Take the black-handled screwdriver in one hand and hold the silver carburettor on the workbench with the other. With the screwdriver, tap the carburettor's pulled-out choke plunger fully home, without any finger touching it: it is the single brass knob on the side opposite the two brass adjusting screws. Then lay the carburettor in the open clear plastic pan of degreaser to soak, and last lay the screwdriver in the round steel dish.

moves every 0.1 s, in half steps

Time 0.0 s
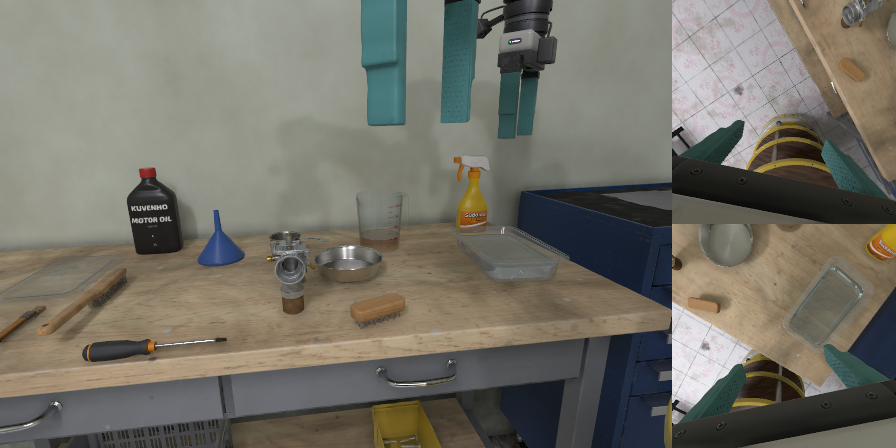C515 R578512409500600500562500579110e642435349 L520505323500600500562500579110e581433259

R501498498500500500494 L501500498500500500466
R491504496500498504500 L490508505501498503500
R472514495503492510500 L471520514500494504500
R451524494505488515500 L447534525502490505500
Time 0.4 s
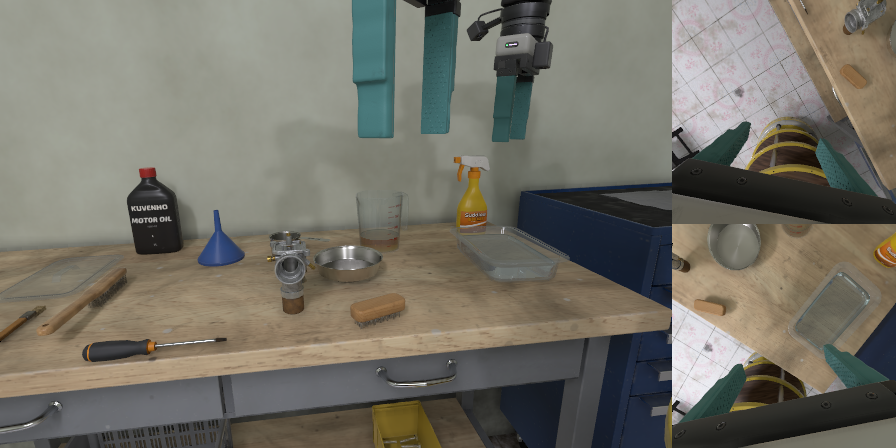C515 R574514409496600501559502581105e642435349 L515508325498600500559501580083e579434261

R432532493506484522500 L427546534503488508500
R423534489507482526500 L419554537503486510500
R421536488509480527500 L416554538504486512500
R421536488509480527500 L416554538504486512500
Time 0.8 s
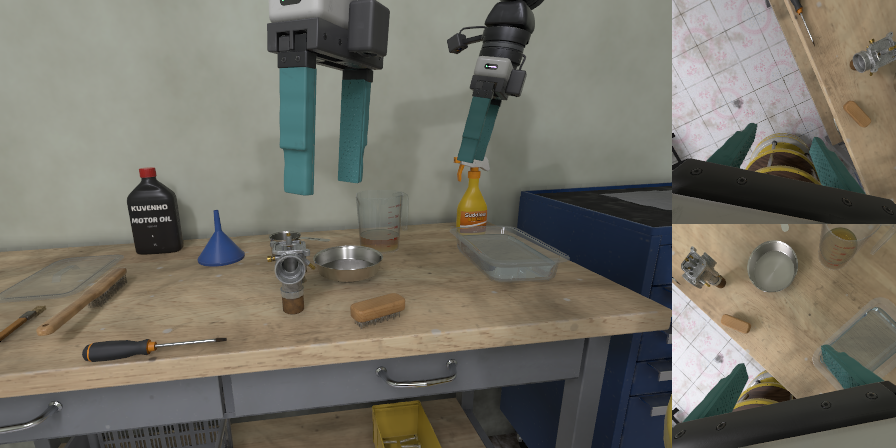C515 R557522407477597504546507589104e640436350 L497520334491600502551503586076e568437271

R421534488507480526500 L416554538505486510500
R422534491507482526500 L416554540505484510500
R422534491508482529500 L416554540504484512500
R423534489508480529500 L418554541504486512500
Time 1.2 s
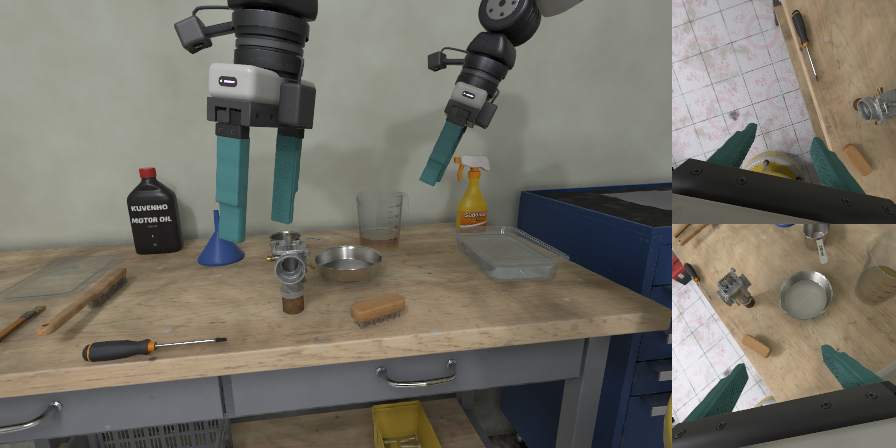C515 R541529405460592505533509594104e636437353 L481531342485599502541504591076e556445283

R421534488507480526500 L418554539504486512500
R421534488507480526500 L416554538504486512500
R422534487509480527500 L416552540504486512500
R423534487509482527500 L416554538505484510500
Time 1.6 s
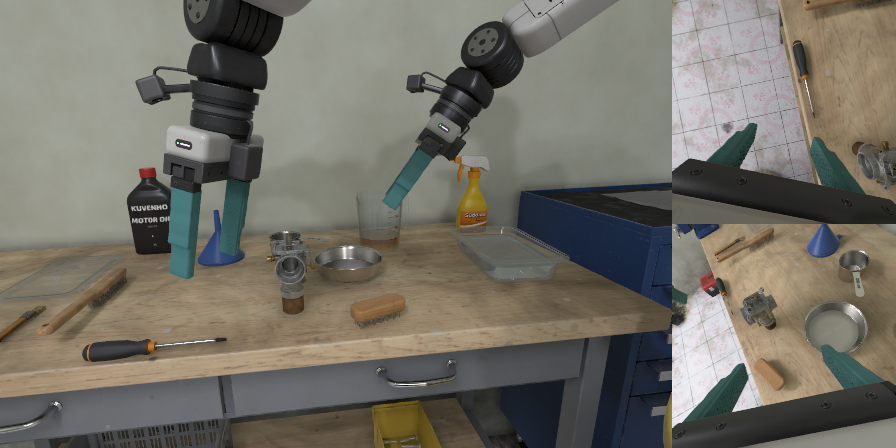C515 R522538403441581502515508599104e631441361 L460544352476597502530505595076e545456294

R423532487507482526500 L416556538505486510500
R421534488506480528500 L419558537505488510500
R419536488506480528500 L422560536505488510500
R421538488507482526500 L424564535503488510500
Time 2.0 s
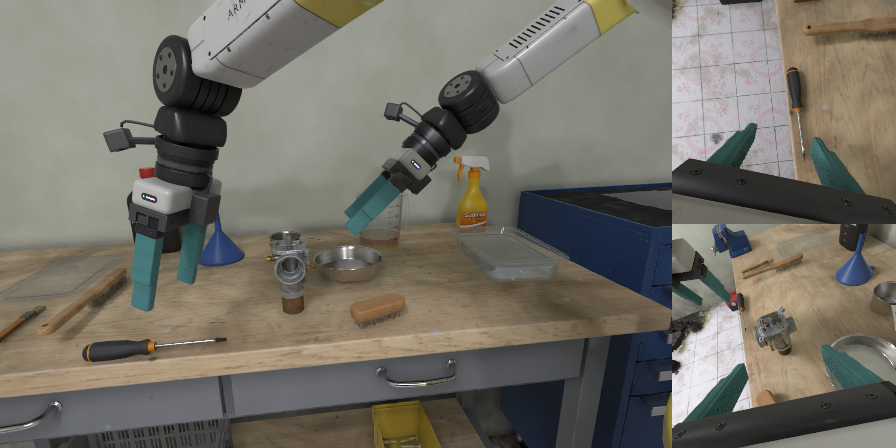C515 R504547400427568496499505600104e626452377 L442558360470595502520504598076e534473305

R422542487508482524500 L429568534503490510500
R431538490505486521500 L439562530503492508500
R447528492504490517500 L453546520502494505500
R470514495502494511500 L472526511
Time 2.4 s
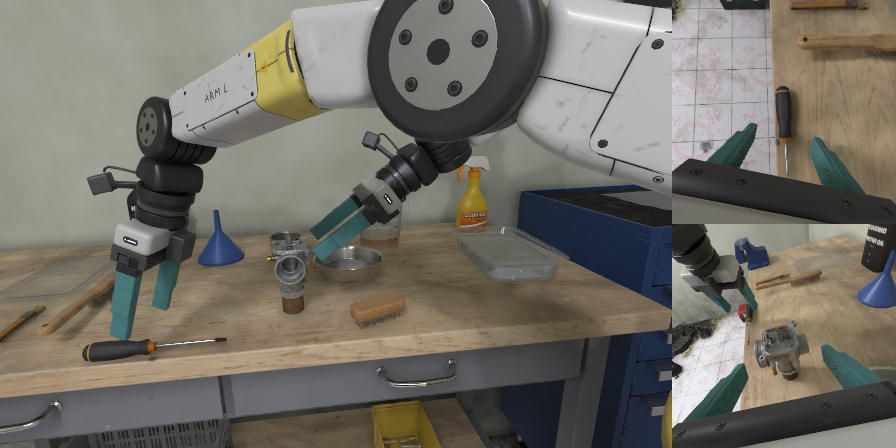C515 R490555398419558491489500599104e622469395 L430570366466594501514504599076e525494313

R491506496 L490508503501500503500
hold
L503496497
hold
hold
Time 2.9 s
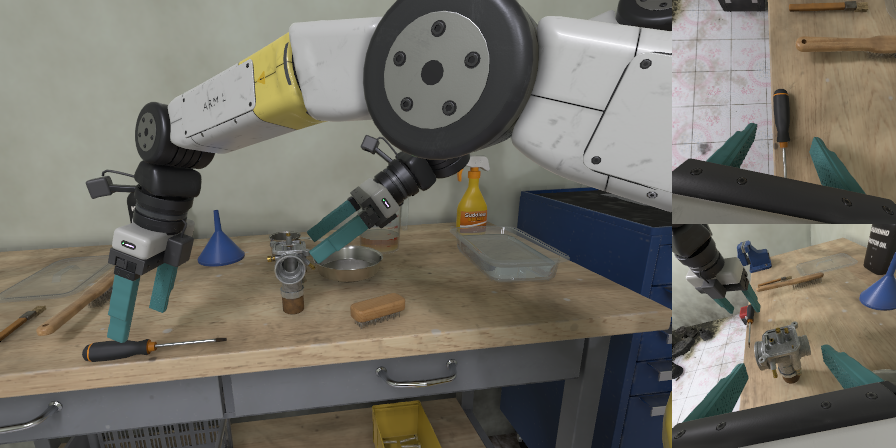C515 R490555398418557491489501599104e622472397 L429571366466594501514504599076e524497314

R501498498
R501498496 L506498496
hold
hold
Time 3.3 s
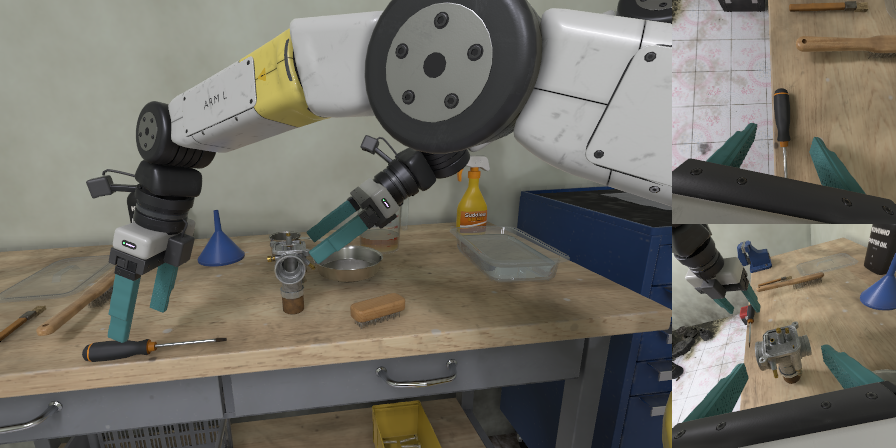C515 R490555398418557490489501599104e622472397 L429571366466594501514504599076e524496314

R503498499
L503498497
R494502498 L503504497
R467518496502496501500 L503528497
R443536493500494500500 L503552499
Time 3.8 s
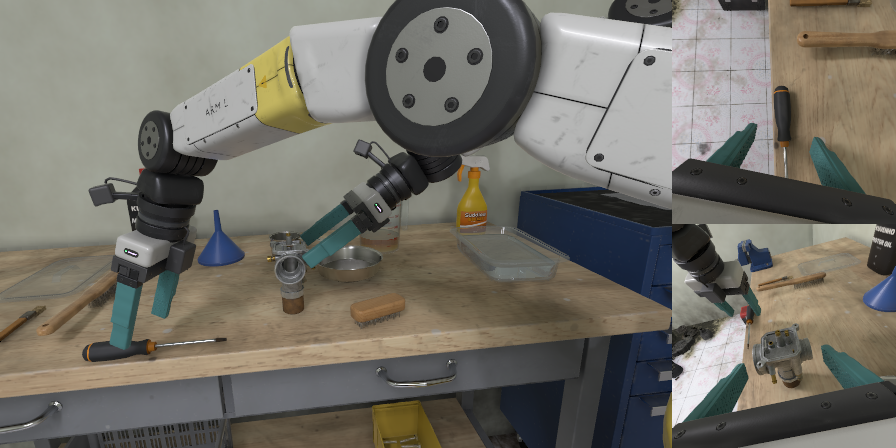C515 R485558398419557489487500599104e619474398 L429575366466594501515504599076e524497314

R435542490500496500500 L498554499
R446536490 L496542499
R471518493 L499522497
R493504497
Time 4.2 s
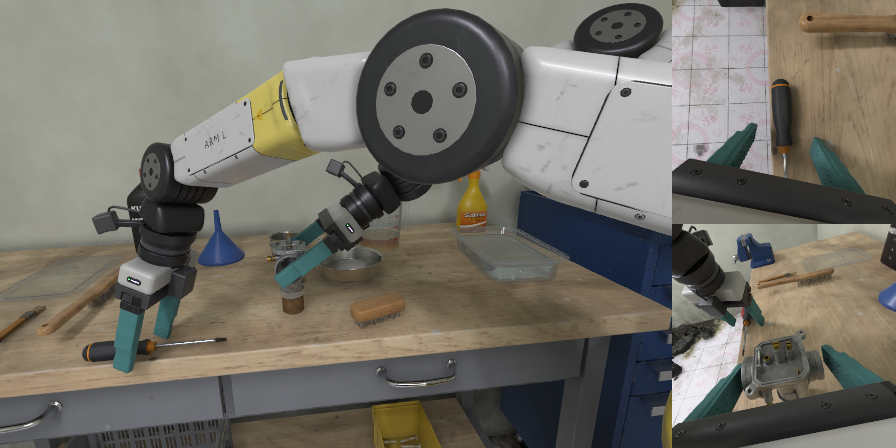C515 R475564396419557488486500599104e608482398 L428582366466594502515504599076e523501315

hold
hold
R503498499500500500460 L503502499500500500460
R503498499500500500460 L503502497500500500460
R503498499500500500460 L501500496500498500460
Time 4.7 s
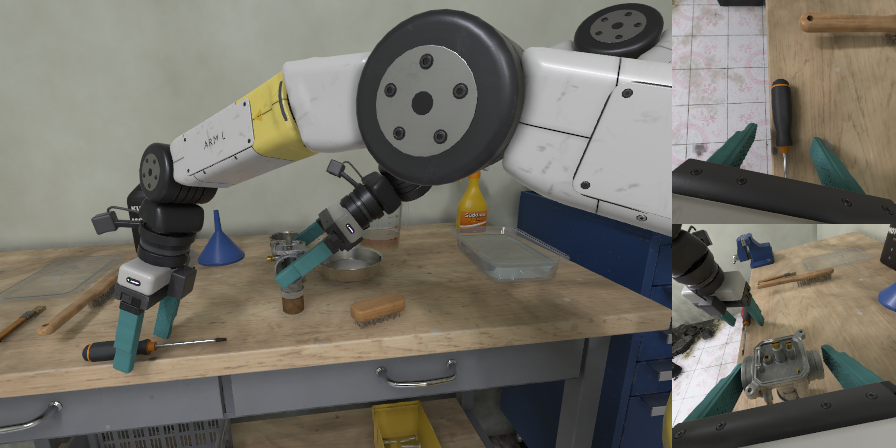C515 R475564396419557488486500599104e608482398 L428582366466594502515503599076e523501314

hold
L501500496499500502460
R501498498500500500460 L503500497499500502460
R501498498500500500490 L503500497500500500471
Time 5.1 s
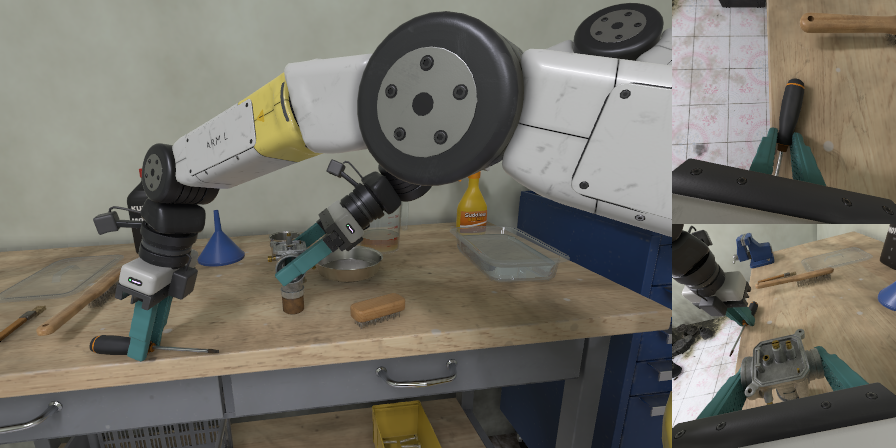C515 R475564396419557488486500599085e608482398 L428582366465594501514504599020e523501315

R501498498500500500490
R501498498500500500490
hold
L501500496
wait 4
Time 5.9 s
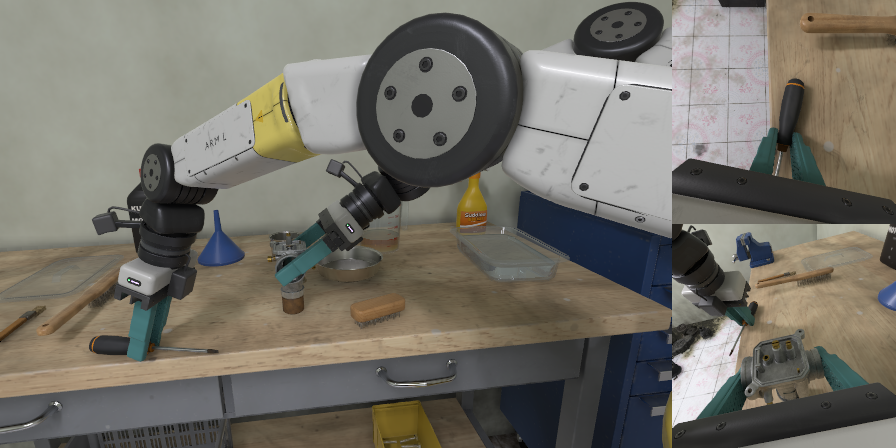C515 R475564396419557488486500599085e607481397 L428582366465594502514504599020e523502315

R501478498498502499500 L541498505503500488500
R503458499496504499500 L578496515505500476500
R510440502493510497500 L597496521501500470500
R519438507485516494500 L593492519498500473500
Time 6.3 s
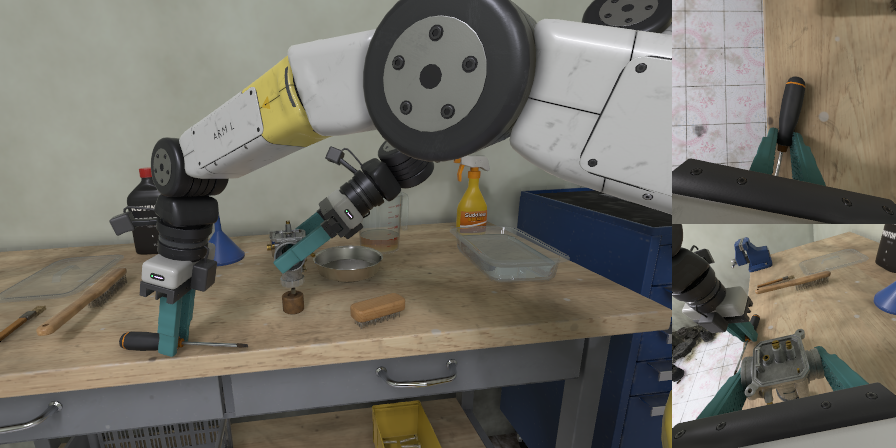C515 R476558397419558490490504599085e608475393 L441582369479598503514500599020e525497314

R526456515480520492500 L569482516500498485500
R532480517478524489500 L540470513502496494500
R536498518477526489500 L524464509504494500500
R536504518477526489500 L524466509506494502500
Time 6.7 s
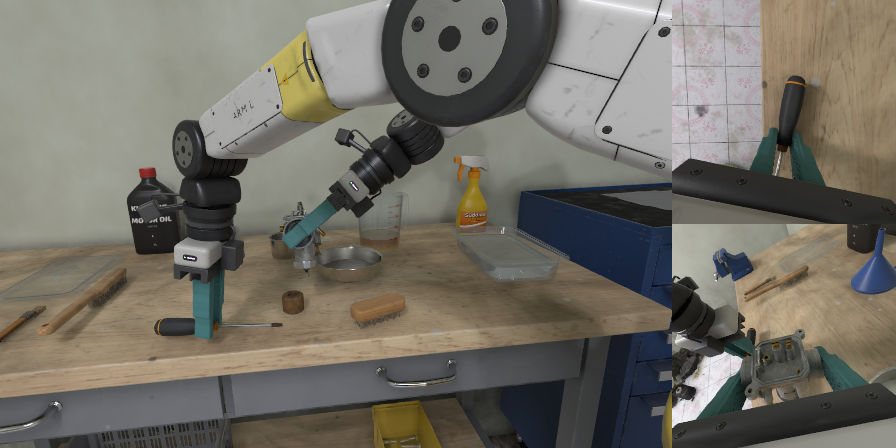C515 R482552400422563493508520598085e610465386 L451578372486599503511498599020e528490315

R540508520477526489500 L525466512505492504500
R540506520477526489500 L529468514506490502500
R540506520477526489500 L534470513506490502500
R537506516475524488500 L538474513507488503500
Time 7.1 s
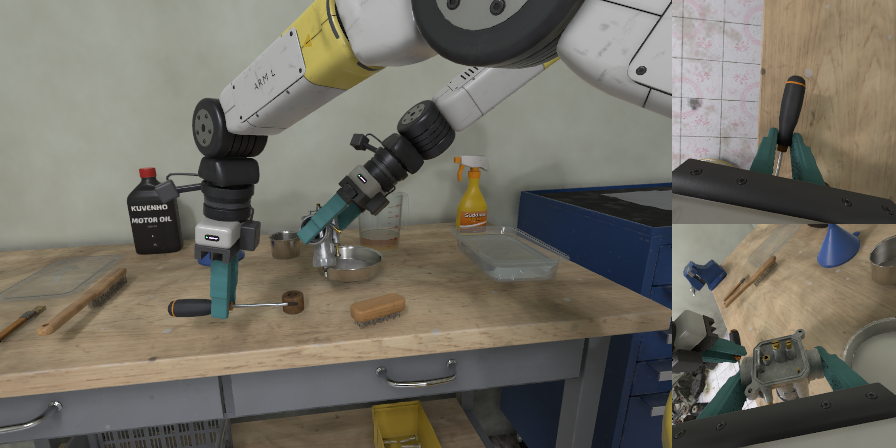C515 R490555405427568496529536589085e610461381 L457571376483598506505494600020e533481314

R538506519477524489500 L538480513509486505500
R538506519477526489500 L538486513509486505500
R538506517477526489500 L536488512507486503500
R538506517477526489500 L536490512507486503500
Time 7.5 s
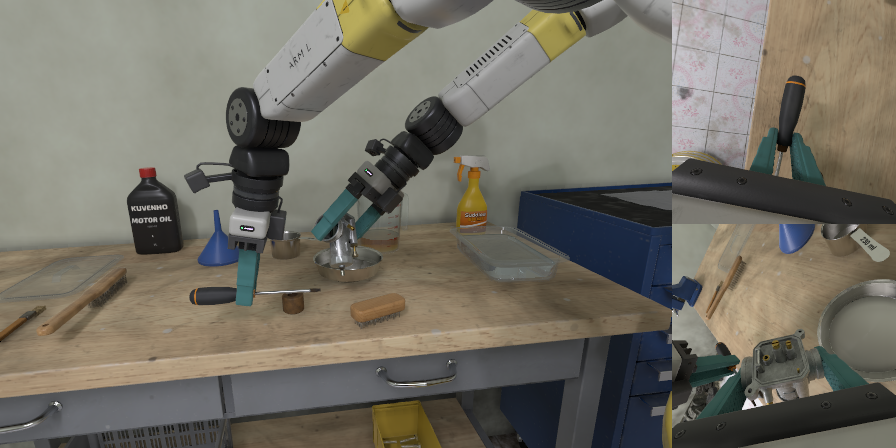C515 R498557409433574497549548573085e610458377 L465568379479597510494488599020e540473314

R538506517477526489500 L537492510509486504500
R538506517476526491500 L539492511509486504500
R538506517476526491500 L538490513509486504500
R538506517475524488500 L536490512507486505500
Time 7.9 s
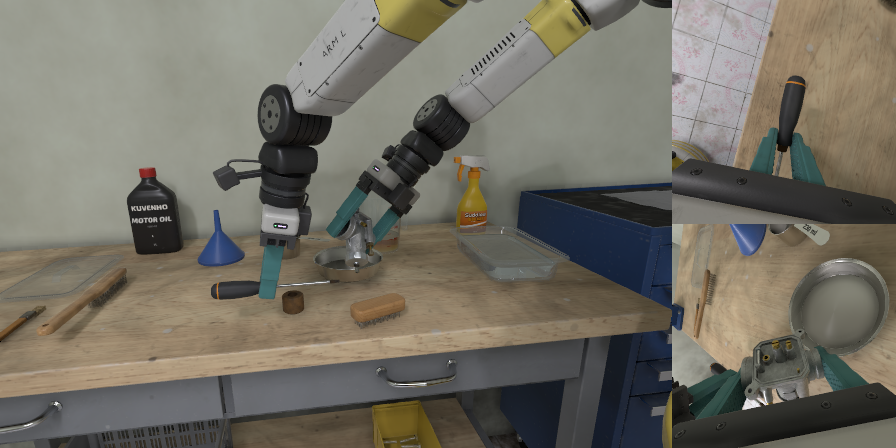C515 R506559414438578495565555552085e610456375 L473567382475596515484481597020e547466313

R537504516475524488500 L537492510507486505500
R536506518477526489500 L536492512509486504500
R538506517477526489500 L537492510509486504500
R539506515477526489500 L537490510509486504500
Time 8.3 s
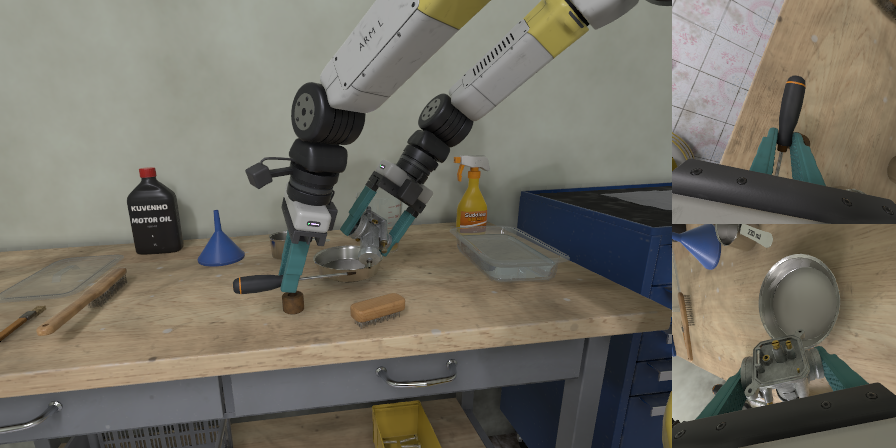C515 R514561418444582491578556527085e608456374 L481566385471594518474475593020e554461314

R538506517477526489500 L536490512507486505500
R537504516477524489500 L536492512507486505500
R537504516477524489500 L536492512509486504500
R537504515477526489500 L535490509509486504500
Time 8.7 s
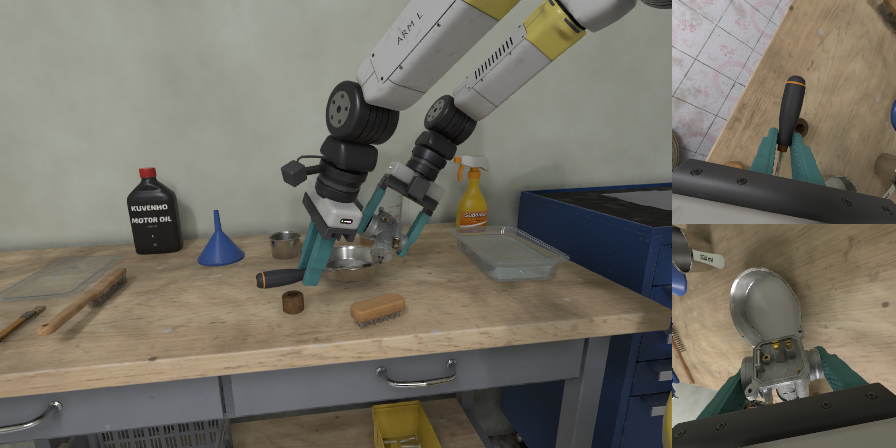C515 R522563422449585486586551501085e608458375 L489564388466592520465468588020e563457316

R537504516477526489500 L535490509507486505500
R537506516477526489500 L537492510507486505500
R537506515476526491500 L537492510509486504500
R537504515476526491500 L537490510509486504500
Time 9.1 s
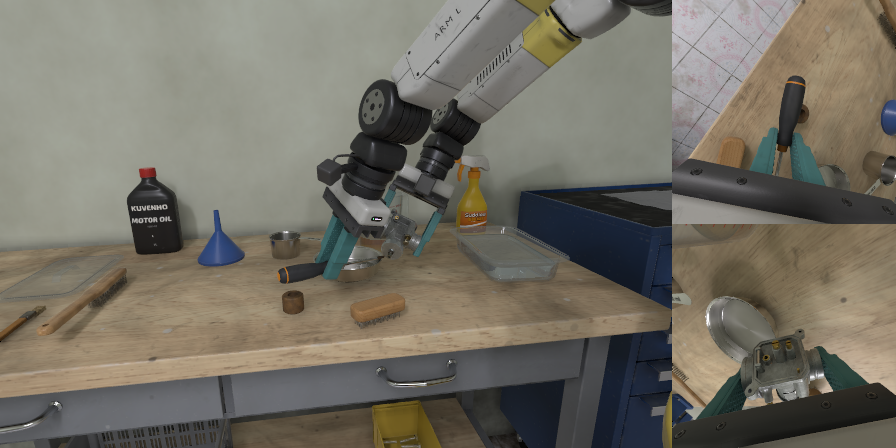C515 R529564425453586481587543478085e607460378 L495563390462590521458463583020e572455318

R535502514477524489500 L537490510509486505500
R535504516477524489500 L537492510509486505500
R535506514477526489500 L536498512507486505500
R534506513477526489500 L534502513507486503500
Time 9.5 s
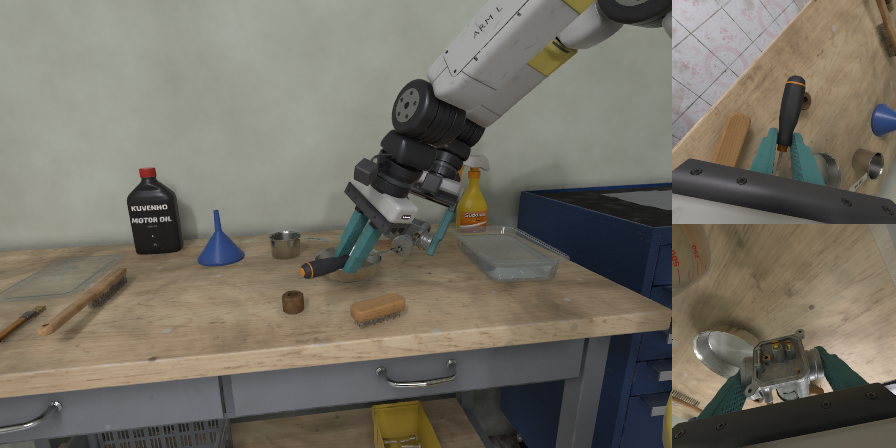C515 R537566429456586473583528452085e607463382 L504562393456587523450455574020e583454321

R530512512477526489500 L531510514507490503500
R524522509476524491500 L526514515506492502500
R517536505476524491500 L522518515503494503500
R511546500478524489500 L520520514503496503500
